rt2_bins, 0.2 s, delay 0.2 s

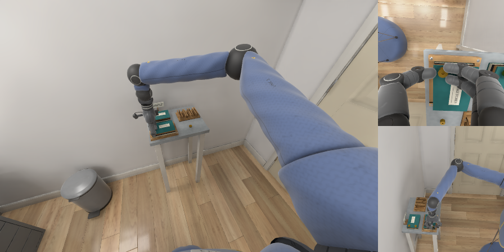R 747 132 45, 0 0 -100, 98 18 0, 16, tips 0 -21 158, 15 14 156, -15 21 161. Base. Camera 141 -13 590, 75 -10 -65, -13 -99 0

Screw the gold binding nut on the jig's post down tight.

0 128 128 128 128 128 131 216 128 128 128 128 126 128 128 128 128 128 128 128
